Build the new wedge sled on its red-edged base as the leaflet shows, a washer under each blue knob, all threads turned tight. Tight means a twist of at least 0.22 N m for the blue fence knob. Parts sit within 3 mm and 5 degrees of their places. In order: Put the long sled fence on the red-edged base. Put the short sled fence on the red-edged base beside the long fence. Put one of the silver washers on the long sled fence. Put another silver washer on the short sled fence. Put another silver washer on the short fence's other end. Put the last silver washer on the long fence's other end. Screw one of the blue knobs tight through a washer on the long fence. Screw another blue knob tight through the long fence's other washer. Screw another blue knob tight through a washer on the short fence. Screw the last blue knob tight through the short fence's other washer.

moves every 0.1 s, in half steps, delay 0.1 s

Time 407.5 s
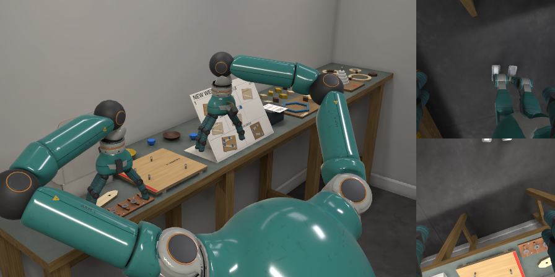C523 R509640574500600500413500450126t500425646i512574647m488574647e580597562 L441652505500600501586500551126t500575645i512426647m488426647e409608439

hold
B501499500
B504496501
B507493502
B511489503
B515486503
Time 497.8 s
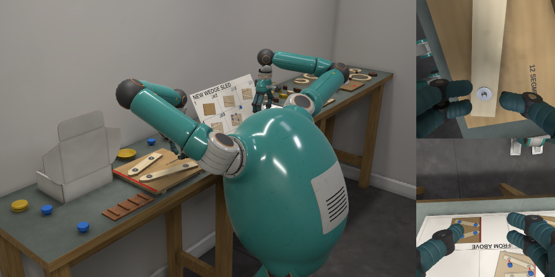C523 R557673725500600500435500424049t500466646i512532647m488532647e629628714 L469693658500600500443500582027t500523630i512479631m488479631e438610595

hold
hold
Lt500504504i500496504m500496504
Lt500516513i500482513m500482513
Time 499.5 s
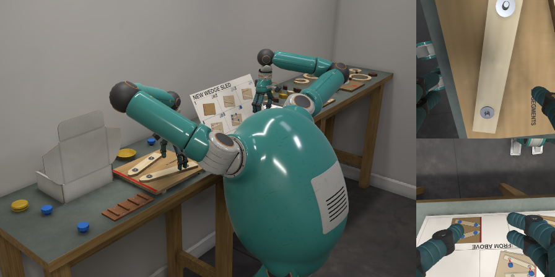C523 R557673726500600500435500424049t500466646i512532647m488532647e629628714 L462693649500600500435500576103t500561646i512442647m488442647e434610584

L428504393499466502500t500493500i500512500m500512500
L426506393497466501500t500493500i500512500m500512500
L422504398498466499500t500492500i500512500m500512500
L419504401498468499500t500492500i500512500m500512500e513522381
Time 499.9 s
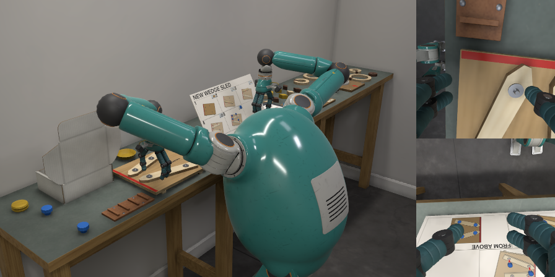C523 R557673725500600500435500424049t500466646i512532647m488532647e629628714 L447694626500600500418500558080t500553646i512456647m488456647e431611557

L416502404499470502500t500491500i500511500m500511500e521524395
L410502408499472502500t500491500i500505500m500505500e524526404
L405502415498474499500t500491500i500504500m500504500
L398504419498478499500t500489500
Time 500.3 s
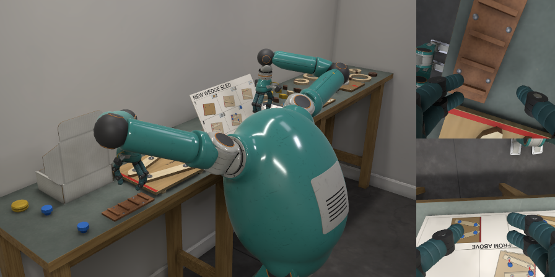C523 R557672725499600500435500424049t500466646i512532647m488532647e629628714 L428694605500600500407500537058t500543646i512468647m488468647e435617533

L392504429499482502500t500498500i500503500m500503500
L387502436499484502500t500492498i500509498m500509498
L383500447499488502500t500495500i500501500m500501500
L380500457499494502500t500491498i500505499m500505499e486498527
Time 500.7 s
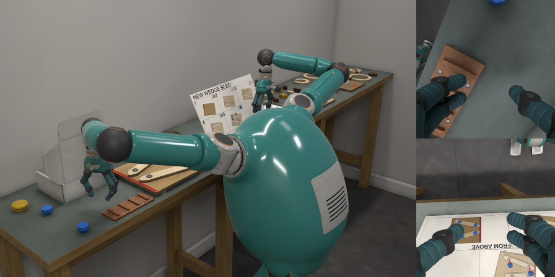C523 R557673725500600500435500424049t500466646i512532647m488532647e629628714 L405695589501600500403501523046t500535646i512472646m488472646e438622524

L377500464497496501500t500499501i500496501m500496501
L374498467
L386500469499498502500t500502501
L397500474
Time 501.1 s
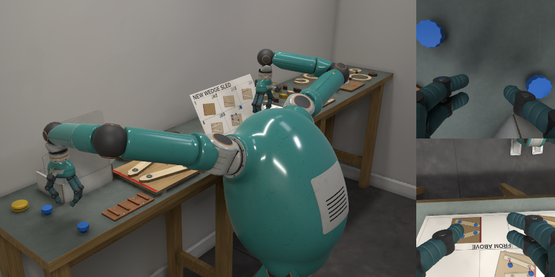C523 R557673726500600500435500424049t500466646i512532647m488532647e629628714 L378695580502600500402502519041t500530646i512472647m488472647e433622533

L426500482
L455500490
L476500496
hold
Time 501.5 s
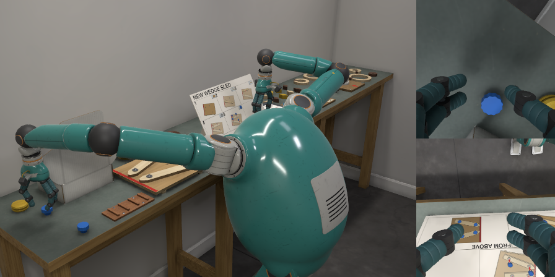C523 R557673726500600500435500424049t500466646i512532647m488532647e629628714 L362695576501600500402501519043t500531646i512471647m488471647e428626545

hold
hold
L499502504504498501500
L498504510506498500500
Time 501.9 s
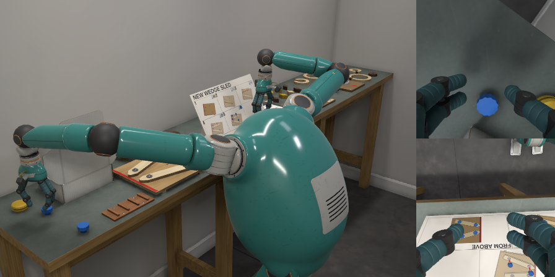C523 R557673725500600500435500424049t500466646i512532647m488532647e629628714 L361695576501600500402501519043t500531646i512470647m488470647e427627546

L500510519513500498500
L501516528520500497500
L499518527523500495500
L499518527523500495500
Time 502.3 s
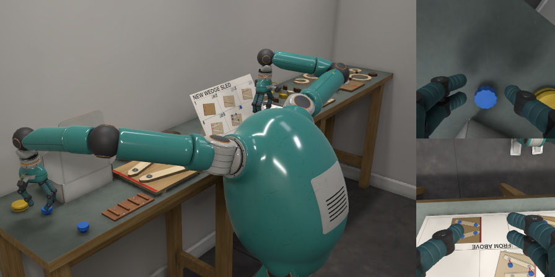C523 R557673726500600500435500424049t500466646i512532647m488532647e629628714 L360697580502600509402500518043t500531646i512470647m488470647e427629545

L501520528520500497500
L501524526516500497500
L501528520509500499500
L502532513
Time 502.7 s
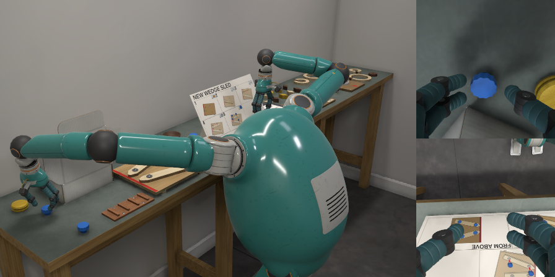C523 R557673725500600500435500424049t500466646i512532647m488532647e629628714 L361701586505597524402500518043t500531646i512470647m488470647e426633545

L501524509
L501514504
L501506503
hold
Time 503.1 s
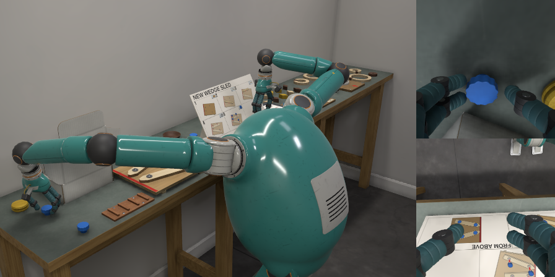C523 R557673725500600500435500424049t500466646i512532647m488532647e629628714 L361707588505597525402500518043t500531646i512470647m488470647e426635546

hold
Lt500495500i500505500m500505500
Lt500494500
Lt500494500i500505500m500505500
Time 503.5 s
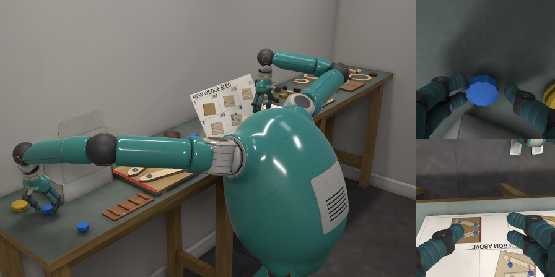C523 R557673725500600500435500424049t500466646i512532647m488532647e629628714 L361707588505597525402500518039t500528646i512472647m488472647e426635546

Lt500494500i500505500m500506500
Lt500497499i500502499m500502499
Lt500489497i500508498m500508498
Lt500482493i500514496m500513496
Lt500482493i500514496m500514496
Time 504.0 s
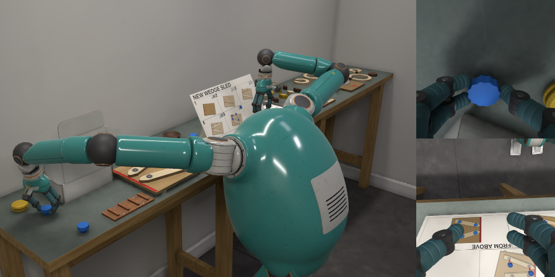C523 R557673725500600500435500424049t500466646i512532647m488532647e629628714 L361707588505597525402500518030t500523646i512476646m488477646e426635546

Li500514496m500514496
Lt500484494
Lt500485495i500513496m500513496
Lt500486495
L501496496m500512496
L503494491i500512496
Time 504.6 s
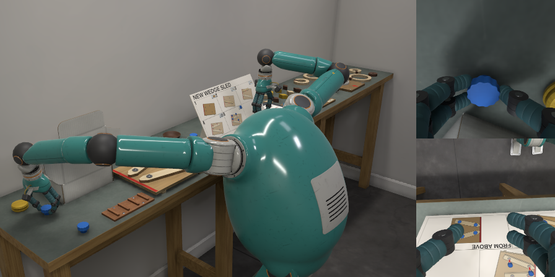C523 R557673725500600500435500424049t500466646i512532647m488532647e629628714 L361707588505597525402500518028t500522645i512477646m488477646e426635546

L505492481i500512497m500512497
L506492470
L508494465
L511498464
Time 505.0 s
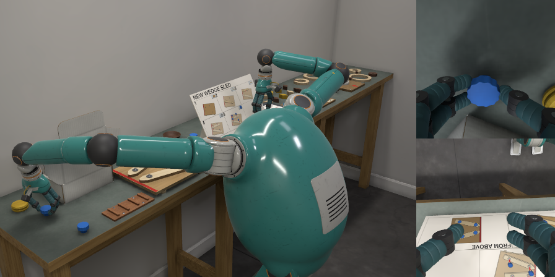C523 R557673726500600500435500424049t500466646i512532647m488532647e629628714 L362705584505597525402500518028t500522645i512477647m488477647e427634542

L511502464t500487496
L508506465i500511497m500511497
L506508477t500488496
L502508488m500510497
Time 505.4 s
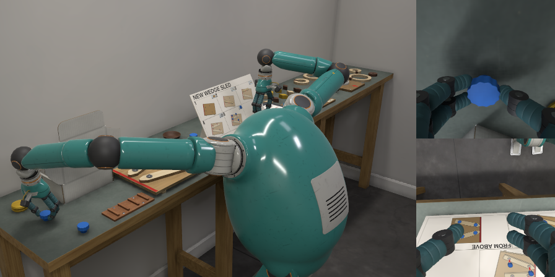C523 R557673725500600500435500424049t500466646i512532647m488532647e629628714 L364706577505597525402500518028t500522645i512477647m488477647e429633536

Li500510497
Lt500488496
hold
hold
Lt500494499i500505499m500505499
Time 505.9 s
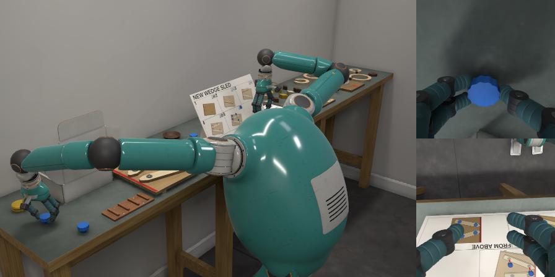C523 R557673725500600500435500424049t500466646i512532647m488532647e629628714 L364707575505597525402500518028t500522645i512477647m488477647e429633535

Lt500499500i500501500m500501500
Lt500501500i500498500m500498500
Lt500502500i500497500m500497500
Lt500503500i500496500m500496500
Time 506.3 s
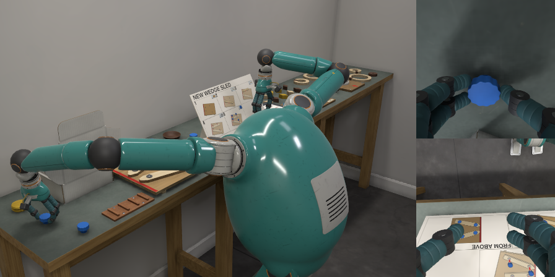C523 R557673725500600500435500424049t500466646i512532647m488532647e629628714 L364707575505597525402500518031t500524646i512476647m488476647e429633535

Lt500506500i500494500m500494500
Li500496500m500496500
hold
hold
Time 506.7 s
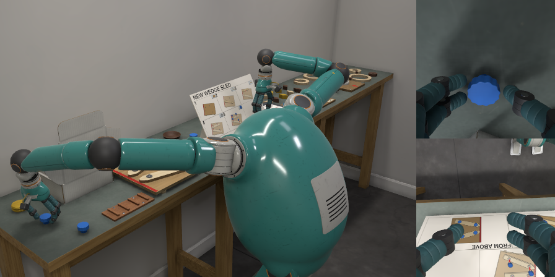C523 R557673725500600500435500424049t500466646i512532647m488532647e629628714 L364707575505597525402500518042t500530646i512470647m488470647e429633535

hold
L502500501497500501500
L501500503493500502500e498490506
L501500503482500502500e496486518
L501500504468500506500
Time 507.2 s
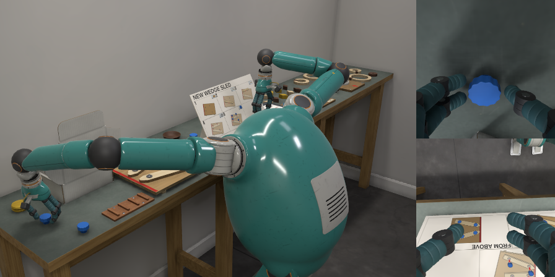C523 R557673725500600500435500424049t500466646i512532647m488532647e629628714 L364707575504597523402500518043t500530646i512470647m488470647e429632535

L500500506466500507500
L501498504477500505500
L499500502489500502500
hold
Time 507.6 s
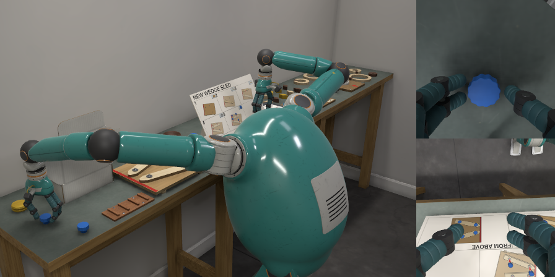C523 R557673726500600500435500424049t500466646i512532647m488532647e629628714 L364707576500600502402500518043t500530646i512470647m488470647e428629541

L500500500
L500498500498500499500
hold
hold
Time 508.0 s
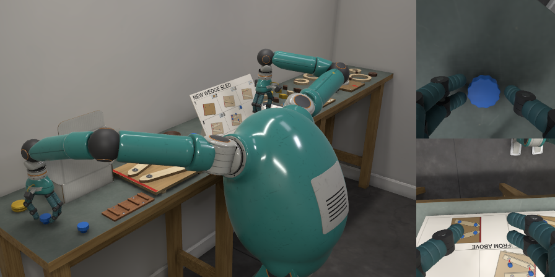C523 R557673725500600500435500424049t500466646i512532647m488532647e629628714 L364707576500600500402500518043t500530646i512470647m488470647e428629542

L499502502
L497502501502502501500t500495500i500505500m500505500
Lt500494500i500506500m500506500
L500500500500500500500t500494500
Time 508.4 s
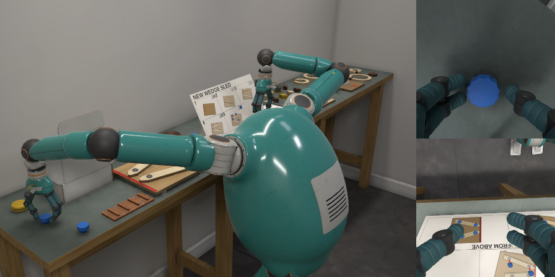C523 R557673725500600500435500424049t500466646i512532647m488532647e629628714 L364707576500600500402500519041t500529646i512471647m488471647e428629542

Lt500495500i500506500m500506500
Lt500496499i500503499m500503499
Lt500490497i500508498m500508498
Lt500484494i500512496m500512496
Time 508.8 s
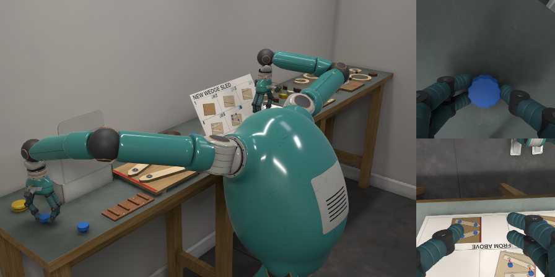C523 R557673725500600500435500424049t500466646i512532647m488532647e629628714 L364707576500600500402500518030t500524646i512477647m488477647e428629542

hold
hold
L500486500t500487496
L502470501i500510497m500510497
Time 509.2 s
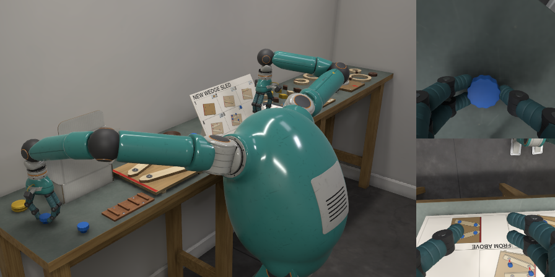C523 R557673725500600500435500424049t500466646i512532647m488532647e629628714 L364707576500600500402500519028t500522645i512477646m488478647e428629542

L512448509500496500500
L530434517500488500500
L564446536500476500500
L596472553500466500500t500488496
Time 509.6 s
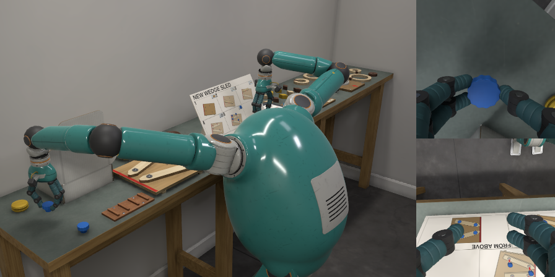C523 R557673726500600500435500424049t500466646i512532647m488532647e629628714 L369695579500600500401500512028t500522645i512477646m488478647e430625539

L610490561500460500500e522476470
L611498563500458500500
L611500570501458498500
L605500574501458498500
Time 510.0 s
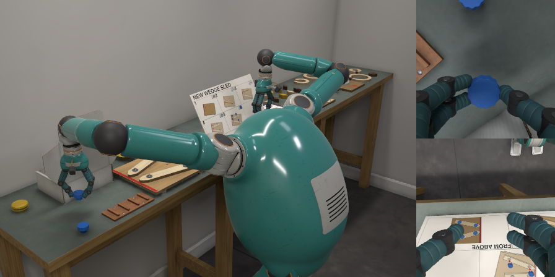C523 R557673726500600500435500424049t500466646i512532647m488532647e629629714 L392693592499600500401499483028t500522645i512477646m488478647e434620532

L601502581501456498500
L596502588501456498500e490474552
L588500593501456498500
L582500597501456498500
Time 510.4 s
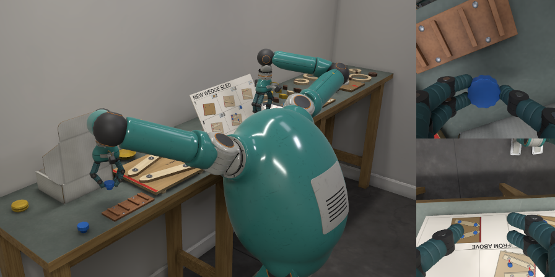C523 R557673725500600500435500424049t500466646i512532647m488532647e629628714 L414693610499600500412499453028t500522645i512477646m488478647e433616538

L577502604500456500500
L570502606500456500500e496474605
L563500597501460498500e504476601
L553500583503466499500
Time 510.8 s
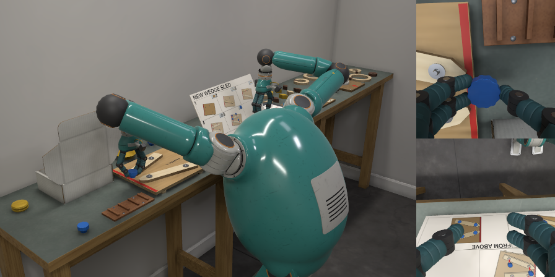C523 R557673726500600500435500424049t500466646i512532647m488532647e629628714 L430693632500600499431499428028t500522645i512477646m488478646e431611559

L537502558502476501500
L521502535500484500500
L509500516
hold
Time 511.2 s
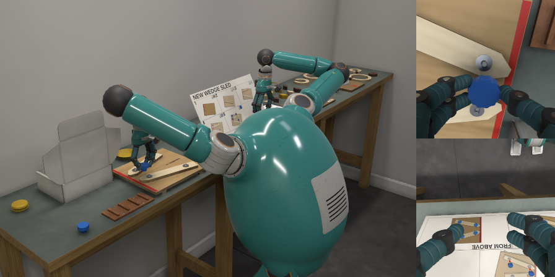C523 R557673726500600500435500424049t500466646i512532647m488532647e629628714 L437694643500600499443499418028t500522645i512477646m488478646e433608573

hold
hold
L504500495
L512502490503500499500
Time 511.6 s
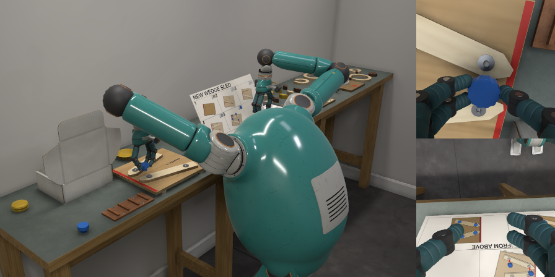C523 R557673725500600500435500424049t500466646i512532647m488532647e629628714 L438694643500600499443500418028t500522645i512477646m488478646e433608574

L519504483
L521506482500500500500
L516508486
L509508493
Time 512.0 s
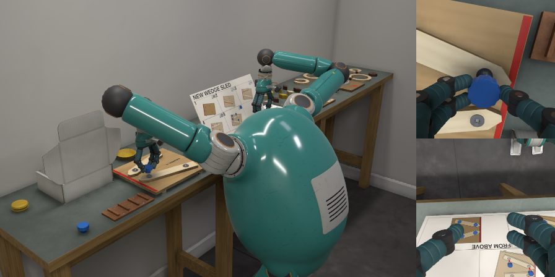C523 R557673725500600500435500424049t500466646i512532647m488532647e629628714 L441695640500600500443500418028t500522645i512477646m488478646e433608571

hold
L500502500
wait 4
L502502501
L502506501
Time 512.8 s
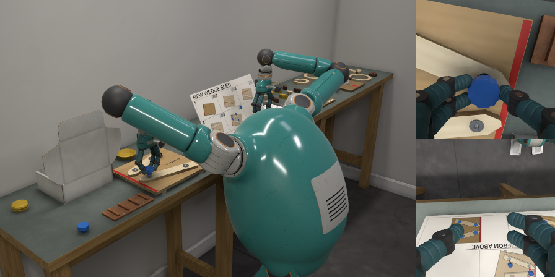C523 R557673725500600500435500424049t500466646i512532647m488532647e629628714 L442696639500600500443500418028t500522645i512477646m488478646e433608571

L500508500
L500510500
L500508500
L500500500
